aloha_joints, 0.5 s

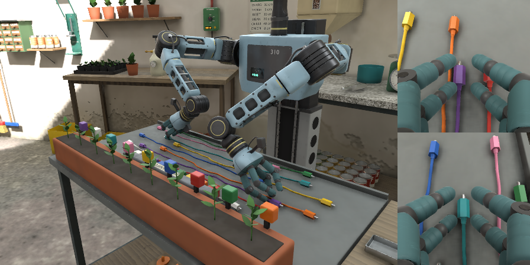R joints 104 29 -135 115 -102 100 83, 382 -292 40, 3 -77 -64, -100 -4 0, 16, tips 19 -16 131, 19 16 131, -19 16 131, -19 -16 131. L joints 99 17 -134 79 -98 95 62, 508 290 39, -2 77 -64, 100 3 0, 16, tips 19 16 131, 19 -16 131, -19 -16 131, -19 16 131. Torso joints 650. Base. Camera 1146 689 478, -65 -68 -34, -72 70 -3
[1.729, 0.301, -2.336, 1.385, -1.703, 1.666, 1.080, 0.14, 0.019, 0.016, 0.131, 0.019, -0.016, 0.131, -0.019, -0.016, 0.131, -0.019, 0.016, 0.131, 1.819, 0.500, -2.364, 2.012, -1.779, 1.739, 1.450, 0.14, 0.019, -0.016, 0.131, 0.019, 0.016, 0.131, -0.019, 0.016, 0.131, -0.019, -0.016, 0.131, 0.650, 0.000, 0.000, 0.000]

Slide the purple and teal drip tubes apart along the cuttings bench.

[1.682, 0.312, -2.297, 1.363, -1.748, 1.682, 1.078, 0.14, 0.019, 0.017, 0.132, 0.019, -0.016, 0.131, -0.019, -0.016, 0.131, -0.019, 0.017, 0.131, 1.794, 0.489, -2.372, 1.995, -1.792, 1.726, 1.459, 0.14, 0.019, -0.017, 0.130, 0.019, 0.015, 0.131, -0.019, 0.015, 0.131, -0.019, -0.015, 0.131, 0.650, 0.000, 0.000, 0.000]
